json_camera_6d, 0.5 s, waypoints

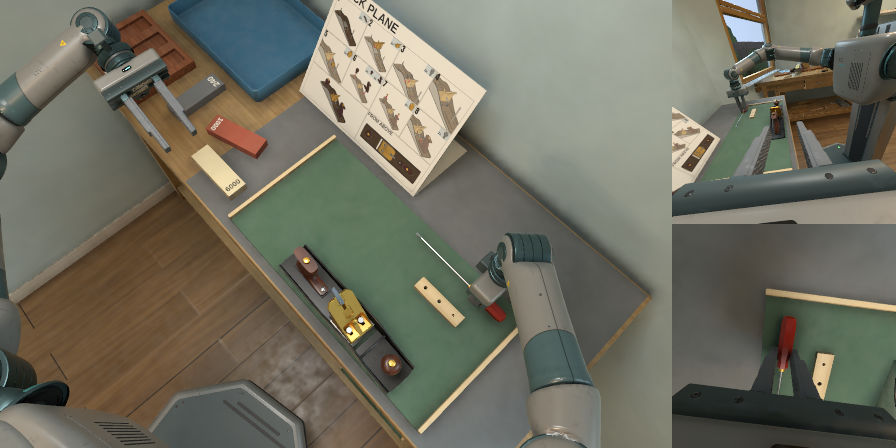R 307 151 1010, 0 39 92, -76 60 -26, 23. L -302 -167 904, 62 78 -3, -76 59 -26, 48. Base. Camera 1012, 0 -40 -92
{"right": {"position": [0.307, 0.151, 1.010], "rotation": [0.650, 0.700, -0.295, -0.760, 0.598, -0.256], "gripper": 0.023}, "left": {"position": [-0.302, -0.167, 0.904], "rotation": [0.183, -0.181, -0.966, -0.763, 0.593, -0.256], "gripper": 0.048}, "base": [0.000, 0.000, 0.000]}

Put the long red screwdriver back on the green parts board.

{"right": {"position": [0.307, 0.151, 1.011], "rotation": [0.650, 0.700, -0.296, -0.760, 0.597, -0.257], "gripper": 0.013}, "left": {"position": [-0.299, -0.166, 0.904], "rotation": [0.184, -0.179, -0.966, -0.763, 0.594, -0.255], "gripper": 0.048}, "base": [0.000, 0.000, 0.000]}
